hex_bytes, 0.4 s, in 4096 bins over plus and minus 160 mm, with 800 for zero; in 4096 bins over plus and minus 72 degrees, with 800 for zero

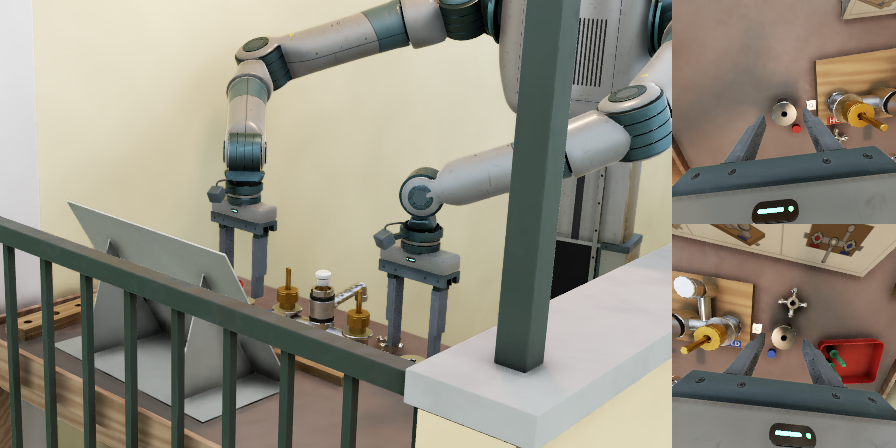R -151 630 1823, 0 100 0, -77 0 64, 69. L 155 629 1563, 0 100 0, -77 0 64, 69. Base. Camera 701, 1 26 96, 100 -4 0

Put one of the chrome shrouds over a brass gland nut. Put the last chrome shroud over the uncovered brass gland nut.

8067FE9478008008007597FE80494A800800800756800800800
